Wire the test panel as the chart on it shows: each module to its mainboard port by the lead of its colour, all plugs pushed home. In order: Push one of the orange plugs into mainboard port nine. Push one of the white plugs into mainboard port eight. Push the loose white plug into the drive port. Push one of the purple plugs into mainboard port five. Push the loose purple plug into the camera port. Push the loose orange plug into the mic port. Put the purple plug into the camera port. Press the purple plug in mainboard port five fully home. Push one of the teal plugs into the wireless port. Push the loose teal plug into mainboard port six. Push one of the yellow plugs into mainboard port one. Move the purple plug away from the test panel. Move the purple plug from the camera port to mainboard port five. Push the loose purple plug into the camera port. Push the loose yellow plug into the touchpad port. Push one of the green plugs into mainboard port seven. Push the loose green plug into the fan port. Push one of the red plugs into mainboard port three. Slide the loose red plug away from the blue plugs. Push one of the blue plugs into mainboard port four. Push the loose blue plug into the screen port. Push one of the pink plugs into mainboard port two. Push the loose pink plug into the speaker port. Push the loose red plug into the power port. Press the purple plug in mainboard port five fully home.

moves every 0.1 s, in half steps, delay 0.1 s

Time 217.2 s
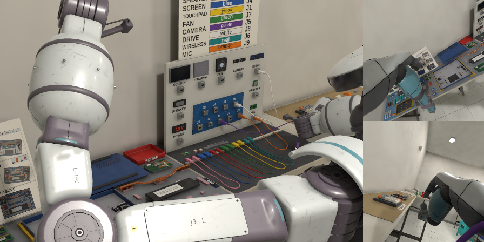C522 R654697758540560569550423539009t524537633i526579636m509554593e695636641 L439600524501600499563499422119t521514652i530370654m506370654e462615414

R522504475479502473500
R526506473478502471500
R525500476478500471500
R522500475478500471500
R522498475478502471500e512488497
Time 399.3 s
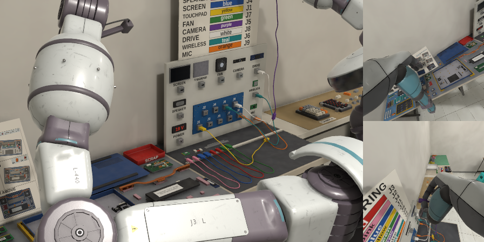C522 R582575751469582548583499556000t524544632i527571635m509556578e653582641 L439600524501600499563499422119t521514652i530370654m506370654e462615414

R463504485
R463506485e480494498
R461508486498498501500e480494498
R461510486e480498498
R460514484
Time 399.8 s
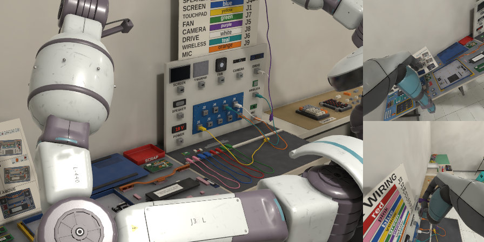C522 R572577748468582548583499556000t524544632i527571635m509556578e649581640 L439600524501600499563499422119t521514652i530370654m506370654e462614414

R460516484
R463520485
R464526487
R465530489
R477536493
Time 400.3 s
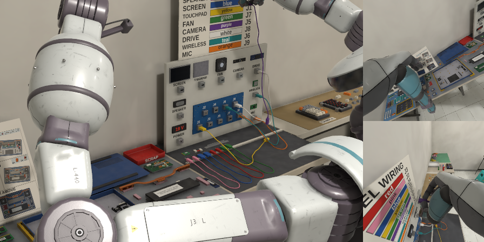C522 R561583743468582548583499556000t524544632i527571635m509556578e642584641 L439600524501600499563499422119t521514652i530370654m506370654e462615414

R492544498
R501556502e520522509
R503560501498498501500e522522510
R505560497e528530511
R506560491e528528511
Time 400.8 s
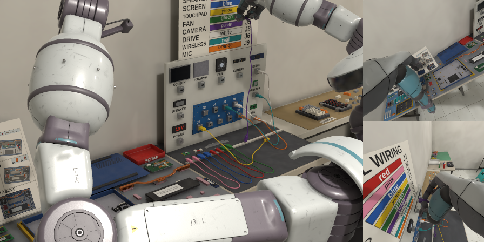C522 R560598743468582547582500557000t524544632i527571635m509556578e647591643 L439600525501600499563499422119t521514652i530370654m506370654e462615414

R513554483
R520546476
R527536467t502511495
R532532460
R538532454497498499500e563516499
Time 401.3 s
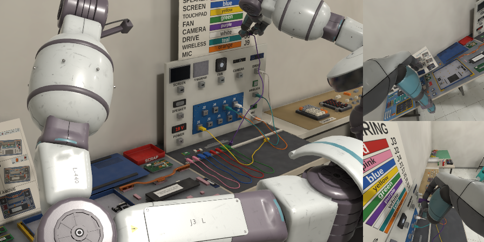C522 R566610735467582548582500557000t524544633i527571635m509556578e660597645 L439600525501600499563499422119t521514652i530370654m506370654e462615414

R542534449e568516496
R541540445e565518496
R541548440e562524495
R536558440e561526493
R531568444e552530494
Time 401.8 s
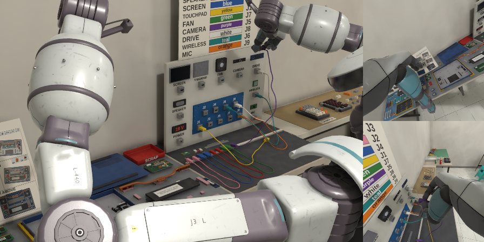C522 R577622720467582547582500558000t524544633i527571635m509556578e678603644 L439600524501600499563499422119t521514652i530370654m506370654e462615414

R524578448e544532495
R516584453e535530495
R506588459e522530498
R497592464e514532501
R488594472e500530504
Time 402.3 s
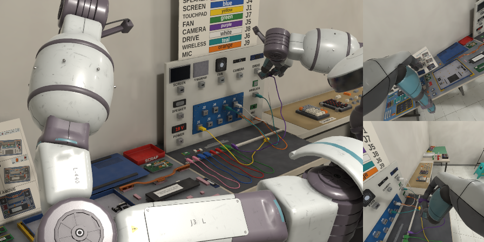C522 R581645707467582547582500558000t524544633i527571635m509556578e687612643 L439600524501600499563499422119t521514652i530370654m506370654e462615414

R480592479e491528505
R473592486497498499500
R467592492
R464592503498500501500e468530510
R463588513e460528510
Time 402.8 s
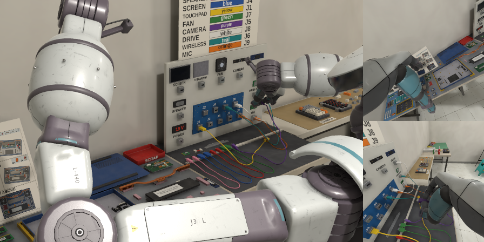C522 R573671704467583545581501558000t524544633i527571635m509556578e680621645 L439600524501600499563499423119t521514652i530370654m506370654e462615414

R466584525e463532508
R466584537e460534508
R468578547e458530507
R469574554e455530506
R468562564e449526505
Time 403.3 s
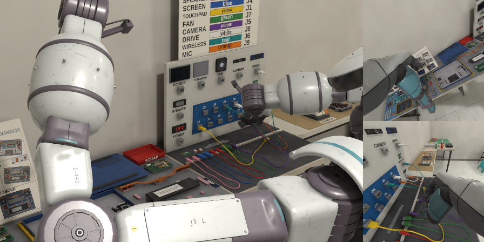C522 R565691713467583545581501558000t524544633i527571635m509556578e671628647 L439600525501600499563499422119t521514652i530370654m506370654e462615414

R468552571501498502500e447524504
R468540575e450520502
R470528574e447518502
R472516569e444512501
R473506563
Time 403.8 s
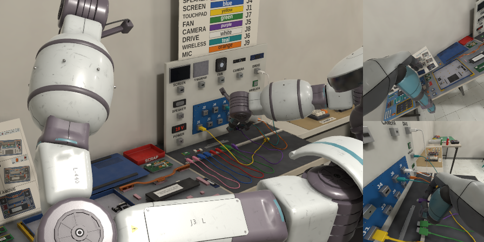C522 R555704734466583544581501559000t524544633i527571635m509556578e653635648 L439600525501600499563499422119t521514652i530370654m506370654e462615414

R476502552501500502500
R477500540
R483498529
R486498520
R493498511
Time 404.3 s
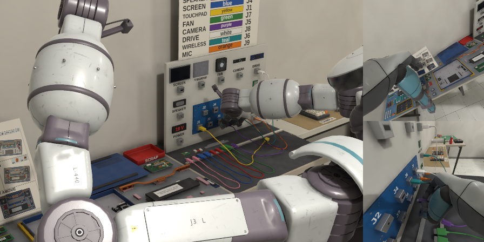C522 R550705744466583544581502559000t524544633i527571635m509556578e644637648 L439600525501600499563499422119t521514652i530370654m506370654e462615414

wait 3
R500500500
hold
R498500501
R498500501
hold
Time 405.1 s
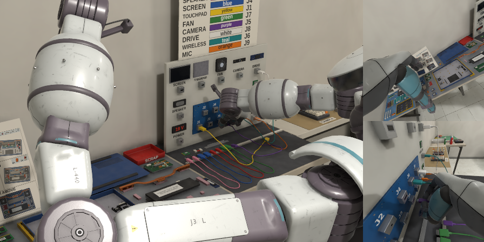C522 R549704745466583545581502559000t524544633i527571635m509556578e642637647 L439600525501600499563499422119t521514652i530370654m506370654e462615414

hold
hold
R492498502499502498500t502513494i503487493
R486496504500504496500
R486496504
R492498507
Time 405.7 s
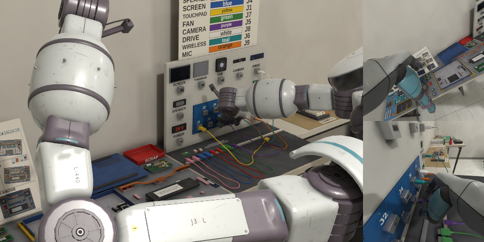C522 R548704745467583545582501558000t524544632i528571635m509556578e639637647 L440600525501600499563499422119t521514652i530370654m506370654e462615414

R494498506
R498500504500500500500e491494501
hold
R499502505
hold
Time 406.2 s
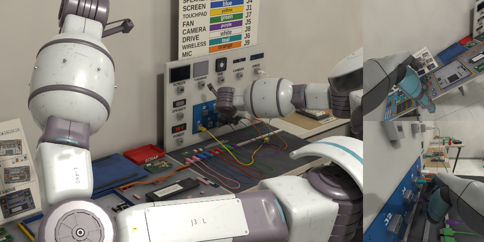C522 R547704746467583545582501557000t523544632i529571635m509556578e637637647 L440600524501600499563499422119t521514652i530370654m506370654e462615414

R500504504
hold
R499506505
R500504504
R500504504
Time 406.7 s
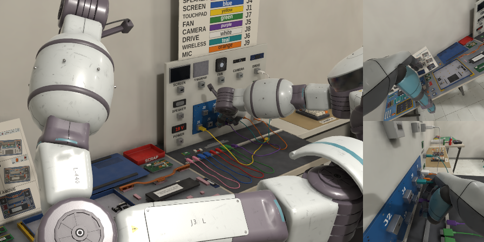C522 R547705747467583545582501557000t523544632i529571635m509556578e637637647 L440600524501600499563499422119t521514652i530370654m506370654e462615414

hold
R498500504
R494500501
R491500501
R490500503
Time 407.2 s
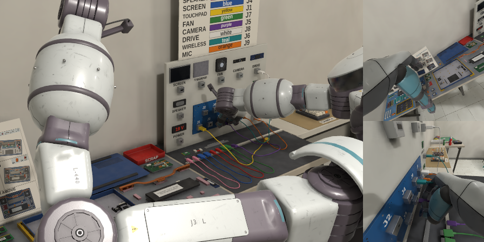C522 R547705747468583545582501557000t523544632i529571635m509556578e637637647 L440600524501600499563499422119t521514652i530370654m506370654e462615414

R492500507
hold
R491502505
hold
hold
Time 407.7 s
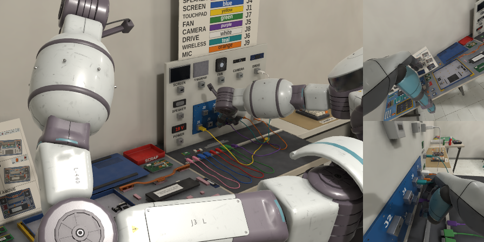C522 R547704747468583546582501557000t522544632i529572636m509556578e636637647 L440600524501600499563499422119t521514652i530370654m506370654e462615414

R497502502
R501500497
R502500496
R504500495
R504500495
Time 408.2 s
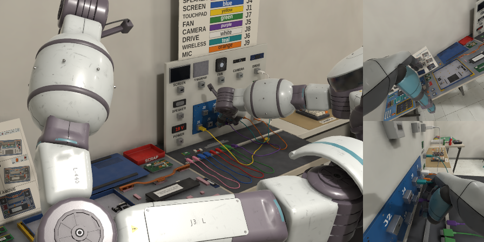C522 R547704747468583545582501557000t523544632i529571636m509556578e637637647 L439600525501600499563499423119t521514652i530370654m506370654e462615414

hold
hold
hold
hold
hold
R496498498495512503500
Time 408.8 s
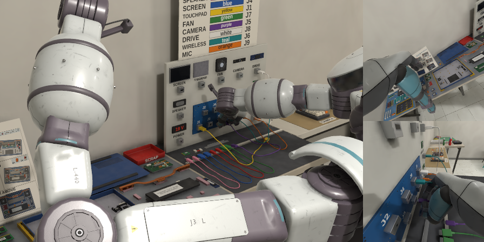C522 R548704746468583545582501557000t524544632i529571635m509556578e638637647 L439600525501600499563499422119t521514652i530370654m506370654e462615414

R492496498491520508500
R490496499492514507500
R497498502
R499500503
R499500503
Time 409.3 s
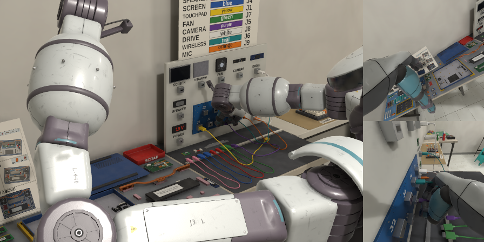C522 R547704746469584544587507549000t524544632i529571635m509556578e633638646 L439600525501600499563499422119t521514652i530370654m506370654e462615414

R499500503
R499502503
hold
R500504504
hold
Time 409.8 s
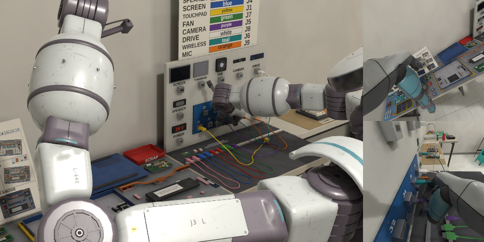C522 R547704746469584544587507549000t523544632i529571636m509556578e633638646 L439600524501600499563499422119t521514652i530370654m506370654e462615414

R500504504
hold
R501504502
R502506503
hold
